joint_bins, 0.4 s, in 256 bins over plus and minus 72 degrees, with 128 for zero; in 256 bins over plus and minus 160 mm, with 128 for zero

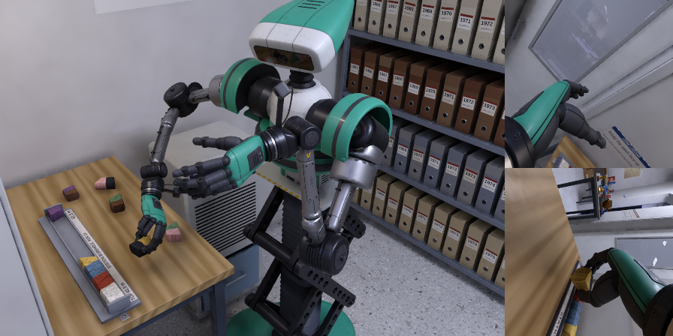R joints 35 71 -61 116 80 -15 -73, 463 -168 86, 69 8 -72, -1 99 10, 41, tips 16 18 124, 24 74 126, 6 73 125, -10 43 56, -22 41 51. L joints 40 12 5 136 26 -90 93, 492 173 520, 61 -78 -12, -78 -63 8, 96, tips 15 12 123, 21 -106 124, 4 -106 125, -13 -107 122, -28 -104 102. Torso joints 324. Base. Camera 878 802 924, -56 -66 -51, -76 65 -1

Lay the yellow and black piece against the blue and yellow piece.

95 114 165 131 58 111 193 70 128 128 128 128 128 128 128 128 128 128 128 128 128 128 128 128 128 128 128 128 128 128 255 128 128 128 128 128 128 128 128 128 128 128 128 128 128 128 128 128 128 128
